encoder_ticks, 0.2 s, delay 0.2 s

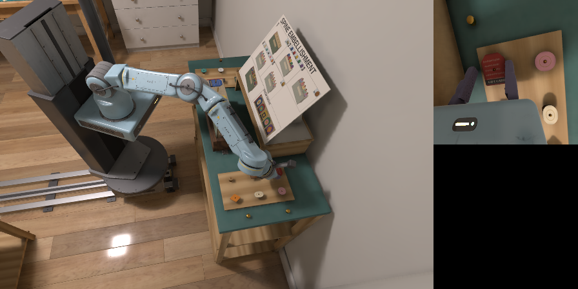R joints -2 74 -51 52 -66 -72 -63, 834 -130 834, 57 30 -77, 46 -89 -1, 52. Torso joints 458. Base. Camera 708 -609 1670, -14 54 -83, 95 30 4
2025,2889,1466,2642,1296,1231,1330,52,458,0,0,2048

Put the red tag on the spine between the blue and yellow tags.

2025,2889,1466,2642,1295,1231,1331,38,458,0,0,2048
